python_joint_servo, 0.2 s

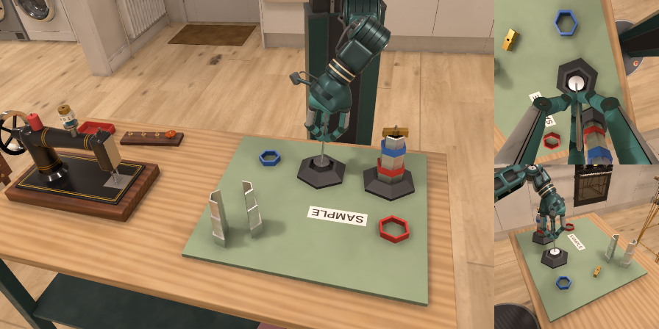R joints 11 1 107 -39 -88 -130, 382 -145 135, -9 -10 -99, -36 93 -6, 1, tips 0 -8 152, 8 5 153, -8 5 152. Torso joints 813. Base. Camera 1161 -284 713, -77 -5 -64, 3 99 -11
arm.servo_j([0.187, 0.026, 1.875, -0.684, -1.536, -2.270])
arm.gripper.move(0.001)
arm.move_thumb(0.000, -0.008, 0.152)
arm.move_index(0.008, 0.005, 0.153)
arm.move_middle(-0.008, 0.005, 0.152)
torso.move(0.813)
base.move(0.000, 0.000, 0.000)

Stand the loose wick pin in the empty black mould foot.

arm.servo_j([0.179, 0.035, 1.832, -0.695, -1.528, -2.255])
arm.gripper.move(0.000)
arm.move_thumb(0.000, -0.005, 0.151)
arm.move_index(0.003, 0.000, 0.150)
arm.move_middle(-0.003, 0.002, 0.150)
